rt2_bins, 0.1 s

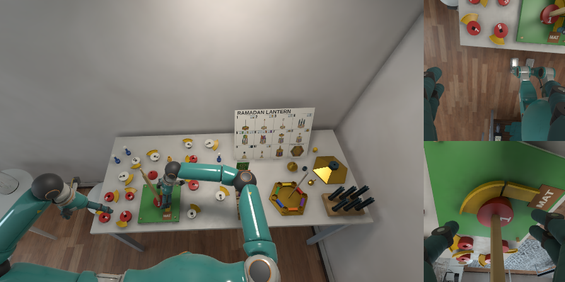R 457 148 78, -12 38 -92, -96 -29 0, 91, tips 0 -55 145, 12 54 146, -12 53 147. L 320 355 318, 0 0 -100, 0 -100 0, 126, tips 0 75 145, 12 -74 147, -12 -74 147. Base. Camera 49 -87 1112, 57 -2 -82, -6 -100 -1

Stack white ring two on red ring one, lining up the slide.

0 133 118 134 128 128 107 64 128 128 128 128 128 128 128 128 128 128 128 128 128 128 128 0 128 128 128 128 128 128 128 128 128 128 128 128
